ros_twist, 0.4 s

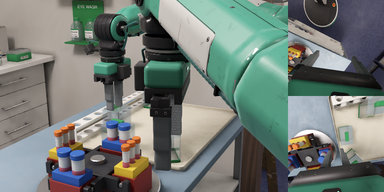R 599 -161 1026, 0 0 -100, -33 -94 0, 28. L 379 328 1133, 0 0 -100, 0 100 0, 110. Base. Camera 306 843 1354, 20 -94 -28, -98 -20 -2

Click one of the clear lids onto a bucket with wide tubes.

right_twist: {linear: {x: 0.026, y: -0.132, z: -0.072}, angular: {x: -0.02, y: 0.00, z: -0.03}}
right_gripper: {position: 0.028}
left_twist: {linear: {x: 0.001, y: -0.001, z: 0.000}, angular: {x: 0.00, y: 0.00, z: 0.00}}
left_gripper: {position: 0.110}
cmd_vel: {linear: {x: 0.000, y: 0.000}, angular: {z: 0.000}}
